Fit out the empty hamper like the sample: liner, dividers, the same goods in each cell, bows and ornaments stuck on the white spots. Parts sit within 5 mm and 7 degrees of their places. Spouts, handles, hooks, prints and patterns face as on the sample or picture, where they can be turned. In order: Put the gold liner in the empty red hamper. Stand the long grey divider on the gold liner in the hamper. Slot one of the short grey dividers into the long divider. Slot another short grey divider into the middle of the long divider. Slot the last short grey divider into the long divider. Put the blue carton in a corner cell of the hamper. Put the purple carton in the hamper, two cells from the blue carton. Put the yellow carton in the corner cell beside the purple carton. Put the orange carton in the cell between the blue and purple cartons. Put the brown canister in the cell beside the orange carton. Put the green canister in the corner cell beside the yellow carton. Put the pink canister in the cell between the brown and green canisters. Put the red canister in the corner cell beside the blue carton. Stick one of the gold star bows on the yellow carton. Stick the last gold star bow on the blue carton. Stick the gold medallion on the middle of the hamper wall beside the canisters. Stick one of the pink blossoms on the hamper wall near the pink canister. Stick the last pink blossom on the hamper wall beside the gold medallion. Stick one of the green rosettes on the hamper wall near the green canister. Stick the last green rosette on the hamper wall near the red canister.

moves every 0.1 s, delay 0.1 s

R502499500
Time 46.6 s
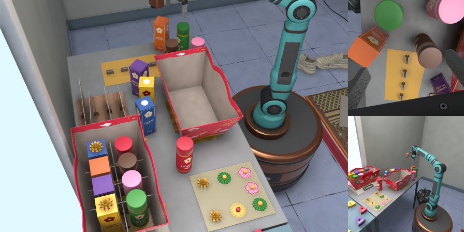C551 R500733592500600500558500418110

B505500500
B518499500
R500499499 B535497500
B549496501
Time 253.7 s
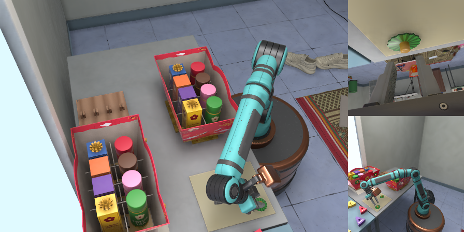C551 R573792390567572518474500596029

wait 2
R500498502
R501497503
hold
R501497503
hold
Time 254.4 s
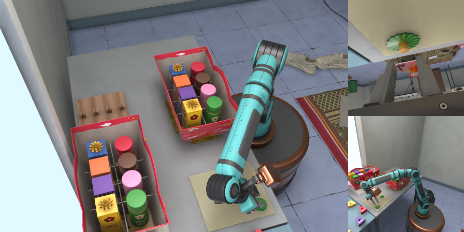C551 R574792391567572518474500596029

hold
R503505503500500500495
R506512503
R509518504
R509519504
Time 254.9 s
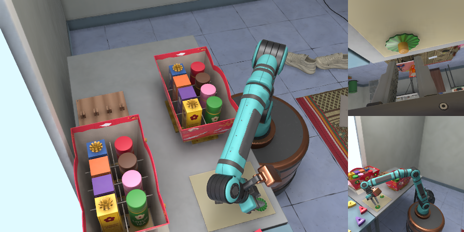C551 R574794391567572518474500596024

R506513503
hold
hold
R501499501500500500491
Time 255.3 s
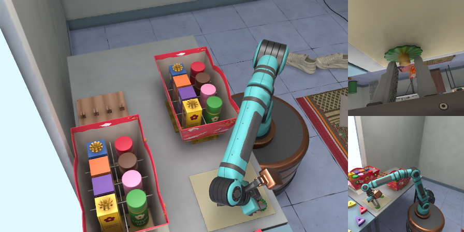C551 R576798392567572518474500596024

hold
hold
hold
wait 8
R500492502
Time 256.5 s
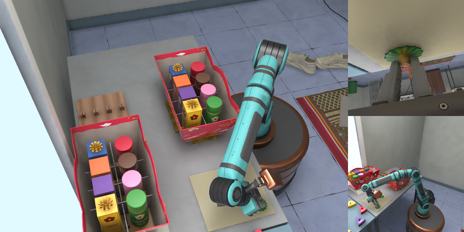C551 R576798392567572519474500596015

R500484503
R501476513499500502500
R501472526498500505500
R500475544496500514500
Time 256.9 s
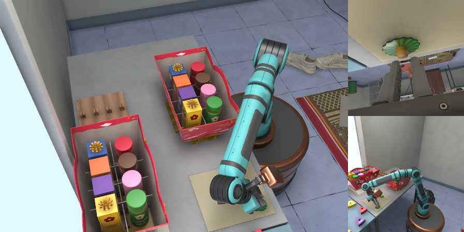C551 R577793394566573518474500596015

R499481557493500523500
R497488565491500532500
R496491568489500538500
R494492569488500541500
